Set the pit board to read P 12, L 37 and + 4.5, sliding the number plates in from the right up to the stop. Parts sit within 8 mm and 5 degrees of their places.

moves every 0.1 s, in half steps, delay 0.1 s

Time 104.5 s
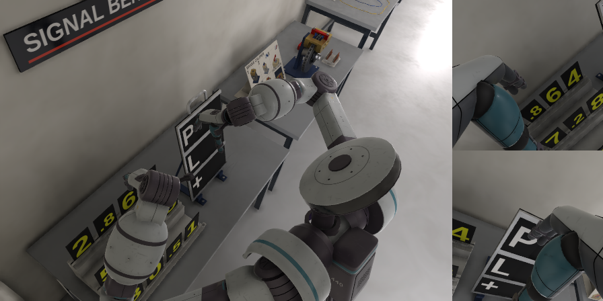C551 R513743462500600500432500574119t521486652i530630654m506630655e622710509 L464735384500600501568501427119t521514652i530370654m506370654e454761288

hold
R499512494t500503501i500497501m500496500 L493488506e495484497
R496532484t500507501i500493501m500493500 L480470513502500501500e488458493
R496558474499498502500t500510501i500490501m500490500 L466448522503500503500e481430488
R494582465495496503500t500511500i500490500m500489500 L454432531505500505500e479412489
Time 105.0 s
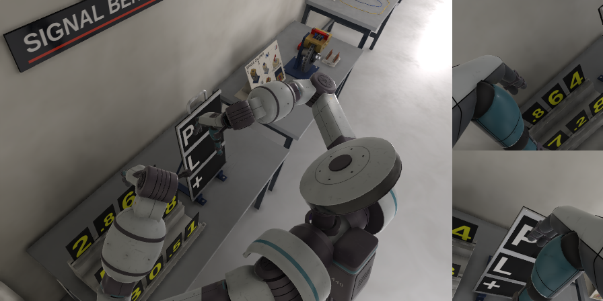C551 R512750459500600499432500574108t521494653i530622655m506623654e620714509 L460729387499600501568502427119t521514652i530370654m506370654e452753287

R493592461492494508500t500510500i500490500m500489500 L449416537508500506500e480414503
R494598458488492511500t500510500i500490500m500489500 L450412539510500508500e482422510
R494600458485490514500t500510500i500490500m500490500 L452410540510500508500e485416506
R494600458481488515500t500511500i500490500m500490500 L451406538512500509500e489416505
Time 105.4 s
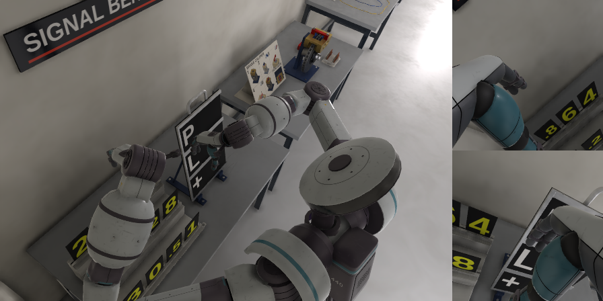C551 R510769450494599492428501570082t522506653i530609655m506609654e621728510 L450712395494600506568508427119t521514652i530370654m506370654e447735289

R494600458479488517500t500511500i500490500m500489500 L455402535513500511500e489436523
R496602458479488517500t500511500i500489500m500489500 L457404537513500511500e486460546
R495600460480488519500t500510500i500489500m500489500 L460402538513500511500e487466559
R493602461481488517500t500509500i500489500m500489500 L462402538513500511500
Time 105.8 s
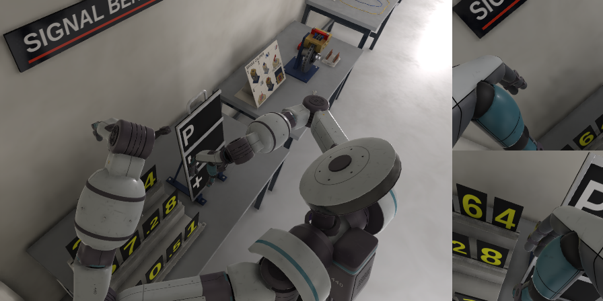C551 R508790440484596478422502563055t521520653i530595655m506595655e628745508 L440691403487598514567519428119t521514652i530370654m506370654e445724298

R493602461483488516500t500509500i500489500m500489500 L465400535513500513500
R494604456485490514500t500509500i500494500m500489500e528582481 L469402532513500513500
R494598456488494511500t500510500i500494500m500495500e518574479 L470400532513500513500
R492592459494496508500t500501499i500496499e505568476 L472396531513500513500
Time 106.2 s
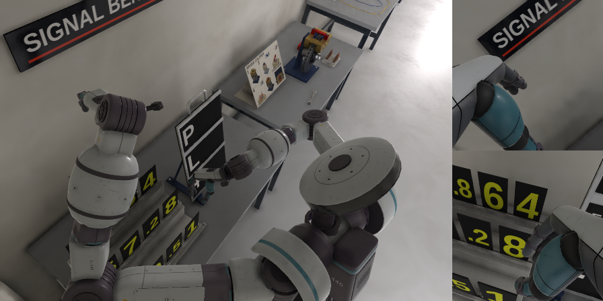C551 R506811431478592467418501557033t521531653i530585655m506583655e633761504 L433670410480595522565530430119t521514652i530370654m506370654e443716310

R494578466497498505500t501511497i500488497m500495498e498558476 L474396531513500513500
R496560474t500501500i500498500m500498500e496542482 L476398528513498513500
R496536484t500502500i500499500m500499500 L480400527514498515500
Rt501510498i500494499m500496499 L483400525514500515500
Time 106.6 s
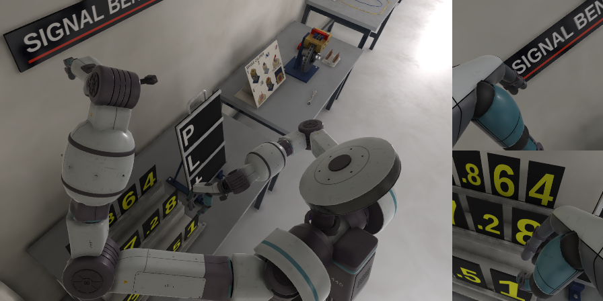C551 R505823425476591465417500556024t522535652i530579654m506580654e632770500 L428649416472591530562541434119t521514652i530370654m506370654e444705321

Rt500500501i500502501m500501501 L489416521513500511500
Rt499497501i500504501m500502501 L491438514510500508500e506468517
Rm500503501 L494466510506500507500
R500500500 L494486501
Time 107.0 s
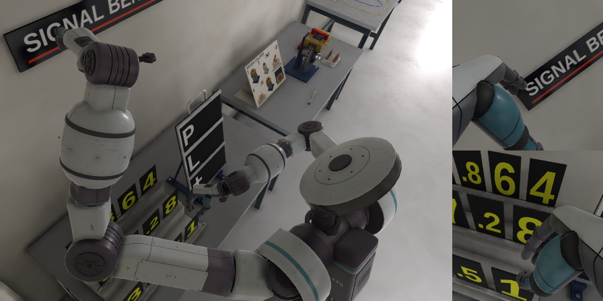C551 R505824425476591465417500556025t521535653i530581655m506581655e632771500 L426635420467587536559549436119t521514652i530370654m506370654e445698326

L498498500
hold
hold
hold
R502522501
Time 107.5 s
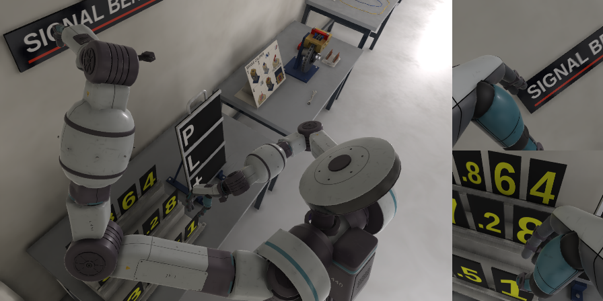C551 R505824425476591465417500556026t521535653i530581655m506581655e632771500 L426634420466587536559550436119t521514652i530370654m506370654e445698326

R503546503t500501500i500498500m500498500
R503564503t500505500i500495500m500495500e511530487
R501568504500502500500i500495500m500495500e511530485
R500560500t500504500i500495500m500494500e509526486
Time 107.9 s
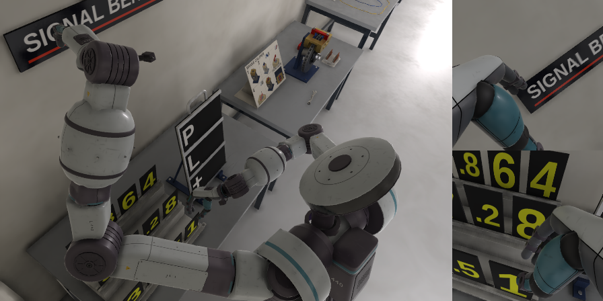C551 R506833426476591465417500556020t521537653i530578655m506578655e634776498 L426634420466587537559550436119t521514652i530370654m506370654e445698326

R500548500t500503500i500495500m500494500e507522488
R502526500t500503500i500494500m500494500
R502512500t500503501i500494500m500494500
Rt500504501i500494500m500494500
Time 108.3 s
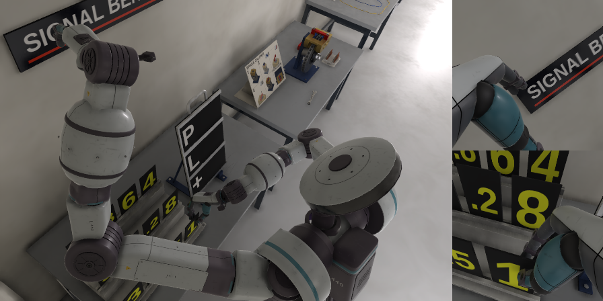C551 R506842426476591466418500557009t522541653i530571655m506571655e635779496 L426634420466587536559550436119t521514652i530370654m506370654e445698325

Rt500505500i500494500m500494500
Rt500507499
Rt500504499i500498499m500499499
Rt500508498i500496498m500498498
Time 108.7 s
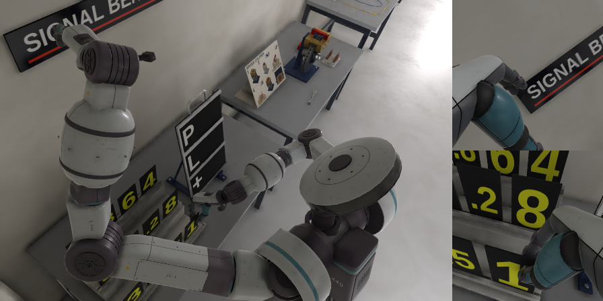C551 R506842426476591466418500557001t522545654i530566655m506566655e635779496 L426634420466587537559550436119t521514652i530370654m506370654e445698325

R500496500t501512496i500493497m500496497
R500476500t501513496i500492497
R500456500i499491497m501495498
R500450500e493474514
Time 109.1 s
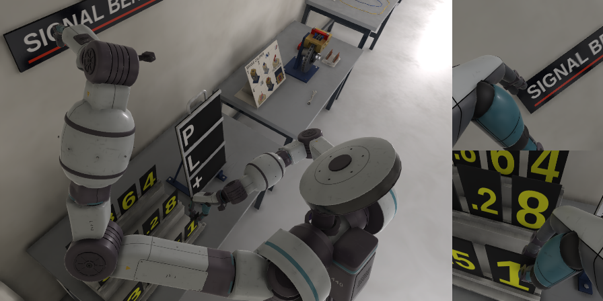C551 R506839426476591466418500557000t522546653i530566655m505566654e634778497 L426634420466587537559550436119t521514652i530370654m506370654e445698325

R500456500
R500472500m500495498
hold
hold
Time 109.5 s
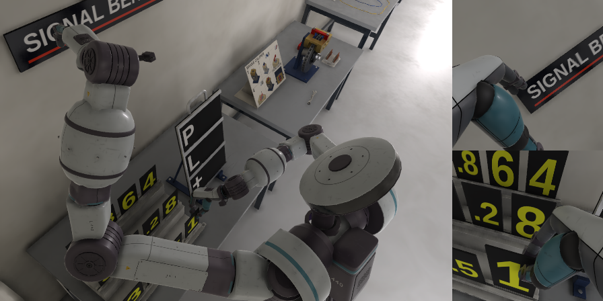C551 R506831426476591466418500557000t522546654i529566655m506565655e633774499 L426634420466587537559550436119t521514652i530370654m506370654e445698326

hold
R508488519
R518476543
R529460569e557444525
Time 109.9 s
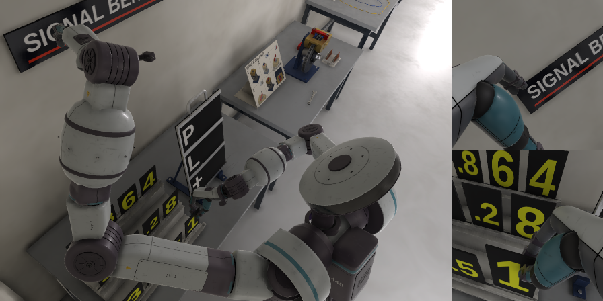C551 R507830428476591466418500557000t522546654i529566655m506565655e637772500 L425634420466587537559550436119t521514652i530370654m506370654e445698326

R538452583498500500500e570430529
R540446591498500499500e578424527
R542448593e579428520
R539444594498500499500e577426515
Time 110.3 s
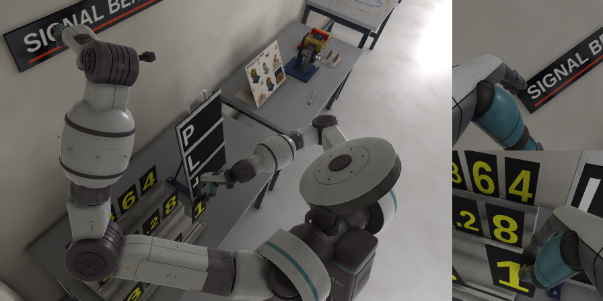C551 R515820445476591465418500557000t522546654i529566655m506565655e652757505 L426634420466587537559550436119t521514652i530370654m506370654e445698326

R541446593497500497500
R539444594497500497500
R540446591495498497500
R539446594495498495500
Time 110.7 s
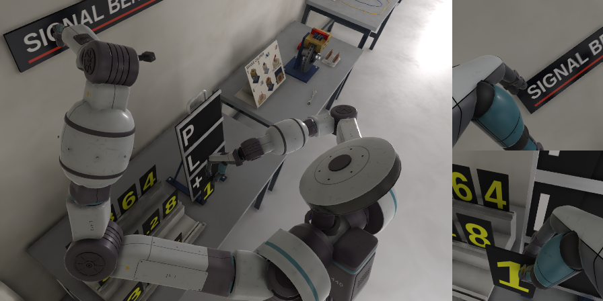C551 R523809464478590464418503557000t522546654i529566655m506565655e668744506 L426634420466587537559550436119t521514652i530370654m506370654e445698325

R539446594497500495500e556442495
R539446594497500497500e552448492
R539446594497500497500
R539446596497500495500
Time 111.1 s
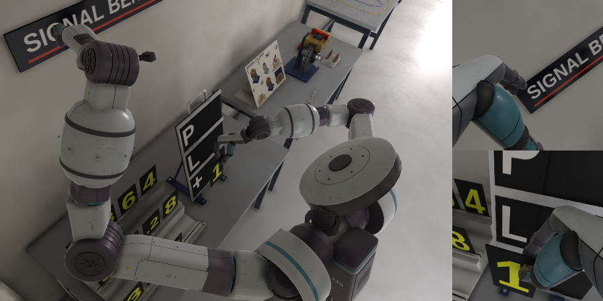C551 R532797484480590461418506556000t522546654i529566655m506565655e679733504 L426634420466587537559550436119t521514652i530370654m506370654e445698326

R539446594497500495500
R537448594495500495500
R535446595
R531446595497500497500e514476497
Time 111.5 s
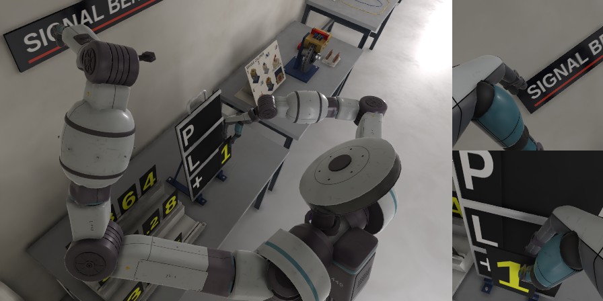C551 R540786503483589458418511556000t522546654i529566655m506565655e686729502 L426634420466587537559550436119t521514652i530370654m506370654e445698326

R529448598497500495500
R523448599497500495500
R518448601497500497500
R513450600499500496500
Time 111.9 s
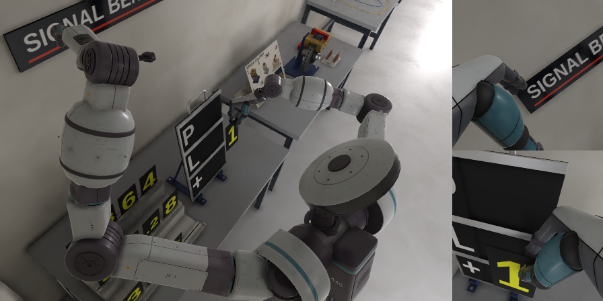C551 R546775523485589456418514555000t522546654i529566655m506565655e685725503 L426634420466587537559550436119t521514652i530370654m506370654e445698326

R507450601499500496500
R499448601499500496500e449482518
R491448601e439480521
R477448592e431480520
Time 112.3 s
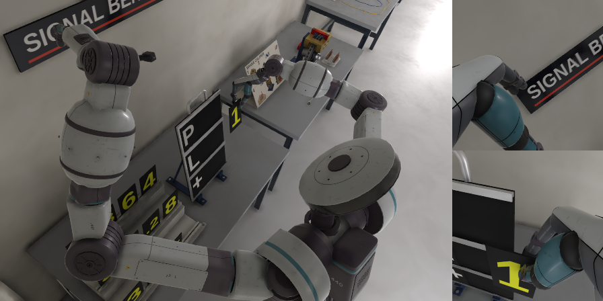C551 R547764544487588454418517555000t522546654i529566655m506565655e676722506 L426634420466587536559550436119t521514652i530370654m506370654e445698326

R463452577
R459462551
R464474529
R478488511
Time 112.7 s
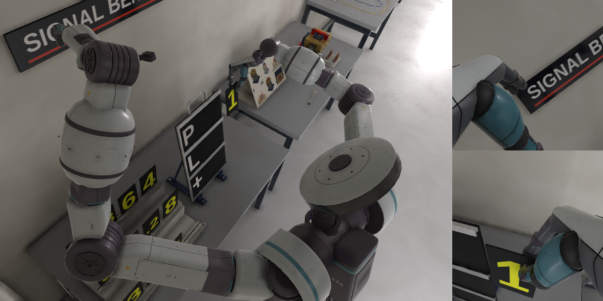C551 R540756558488588454418517555000t522546654i529566655m506565655e662720509 L425635420466587536559550436119t521514652i530370654m506370654e445698326

hold
hold
R502500500500500500500
hold
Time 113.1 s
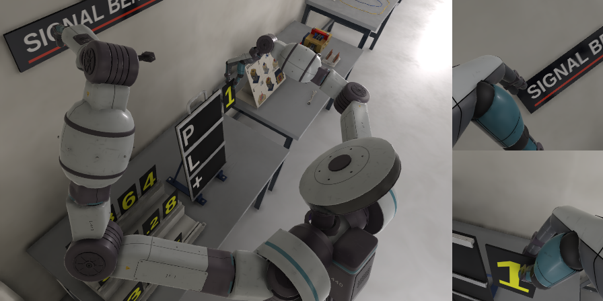C551 R539754559488588454418517555000t522546654i529566655m506565655e661720509 L426634420466587537559550436119t521514652i530370654m506370654e445698326

R498502499
R497502495
R496502491
R498502490
